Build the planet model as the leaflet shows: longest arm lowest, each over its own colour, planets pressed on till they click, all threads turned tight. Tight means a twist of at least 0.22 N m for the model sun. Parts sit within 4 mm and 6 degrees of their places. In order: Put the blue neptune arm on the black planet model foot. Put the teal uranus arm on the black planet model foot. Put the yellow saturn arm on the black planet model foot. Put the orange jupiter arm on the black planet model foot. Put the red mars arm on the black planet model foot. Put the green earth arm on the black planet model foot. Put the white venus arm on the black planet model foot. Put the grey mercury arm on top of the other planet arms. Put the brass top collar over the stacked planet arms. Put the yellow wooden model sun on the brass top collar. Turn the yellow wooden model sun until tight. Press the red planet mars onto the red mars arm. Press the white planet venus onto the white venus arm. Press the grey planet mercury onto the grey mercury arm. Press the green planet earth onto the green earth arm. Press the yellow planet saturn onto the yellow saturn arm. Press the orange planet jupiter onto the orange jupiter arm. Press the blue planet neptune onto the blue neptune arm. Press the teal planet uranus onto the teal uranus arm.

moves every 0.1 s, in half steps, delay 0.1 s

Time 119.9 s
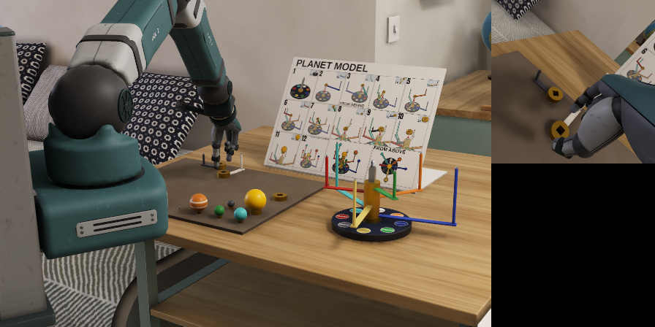C517 R485628680486599507545500589030t515516625i515578625m506543574e464520584

R502532500t500506499i500494499
R500518500t499500500i499500500
Rt500499500i500501500
R500500500
hold
Rt500505500i500496500
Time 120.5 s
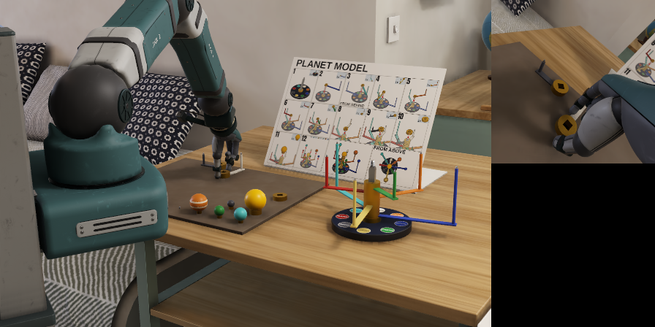C517 R485632680486599507545500589027t515518624i515575625m506543574e465523585

hold
Ri500496500
Rt500505500i500496500
Ri500496500
Rt500499500i500495500
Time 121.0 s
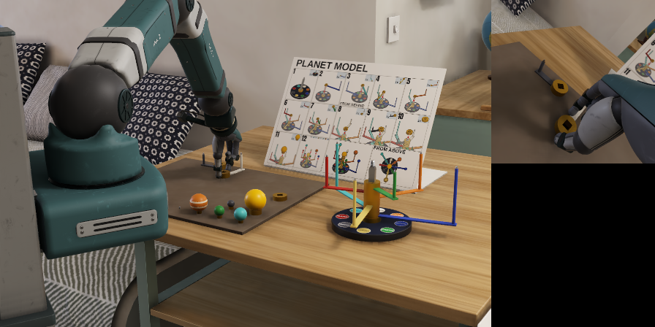C517 R485632680486599507545500589020t515523625i515572625m506543574e465523585

Ri500495500
Ri500495500
Ri500495500
Rt500504499i500498499
Rt500508499i500495499m500500498
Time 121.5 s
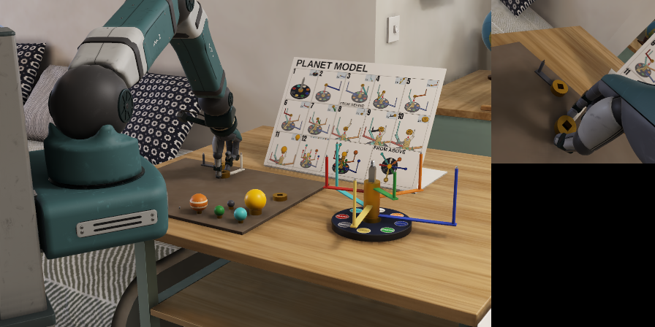C517 R485632680486599507545500589019t515522625i515566626m506543574e465523585

Rm500500497
R500498498i500494499
R505484494t501507499m500500497
R513470487500502500500i501494498m500500497
R527472472500506500500t500506499m500500497
R540486460500508500500t500505499i501496499m500500497
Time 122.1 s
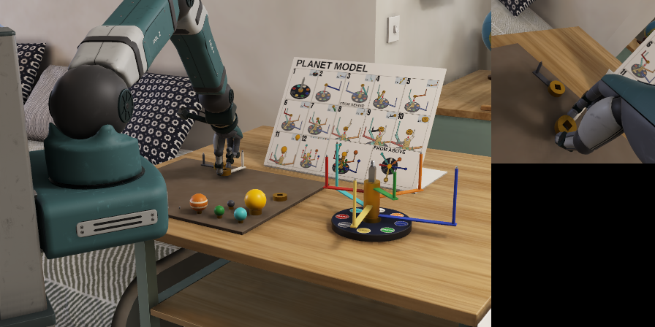C517 R486629679487599507546500589016t515524625i515566625m506544570e465520584

R556498443500512500500i501495499m500500497
R567502430500514500500t501506499i501494499
R574500425500516500500t501507499i501493499m500501498
R573502427498516500500
R562504438498514500500
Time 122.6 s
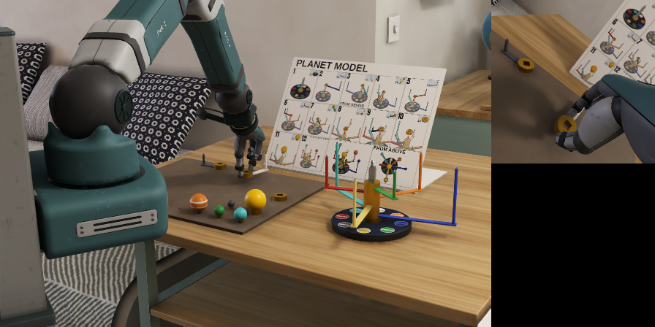C517 R503628662488599509557499582017t515524625i516566626m506544566e473511576

R549506451498512500500m500500499
R534516465
R522524480500504500500
R511520491
hold
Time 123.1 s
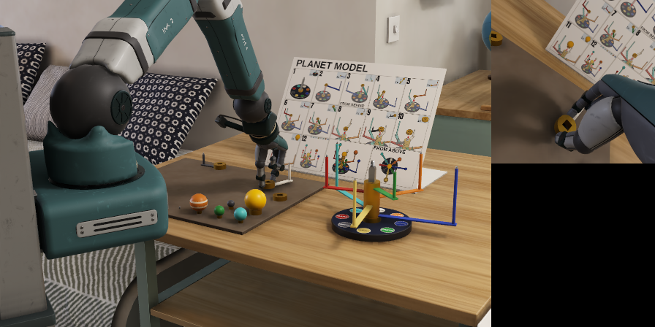C517 R512632652488599510563500578017t515524625i516566626m506544564e478511574

hold
hold
hold
R500500500493482489500t500506499i500495499
R496500502486466479500m500500501
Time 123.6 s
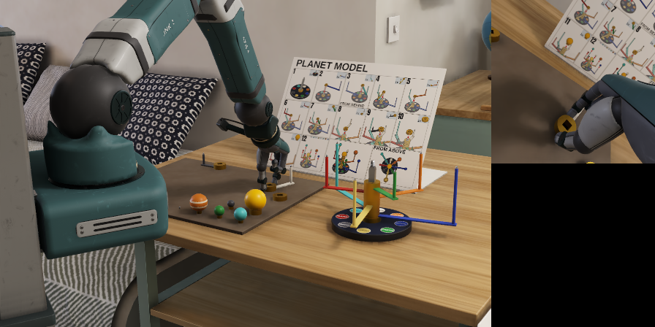C517 R512632652489599509562500579017t515524625i516566626m506544564e478511574

R494500503483456472500t500505499i500496499
R494500503485452470500m500500502
R492500503487450467500
R492502501489450465500t500504499
R490502499494452463500m500500501
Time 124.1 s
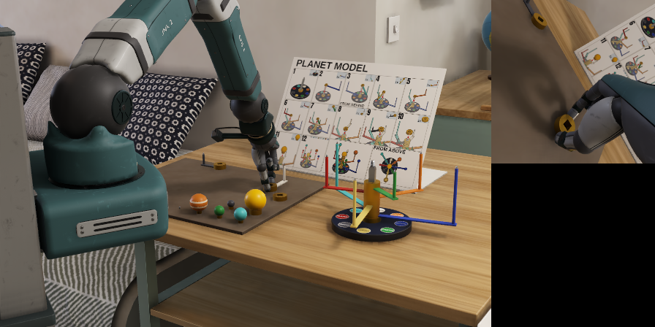C517 R512632652516599496524500597017t515524625i515567626m506544566e476511575

R492502499496454461500m500500501
R492504497500456460500
R492504495502458458500m500500501
R490504495506460454500
R492506495510464455500
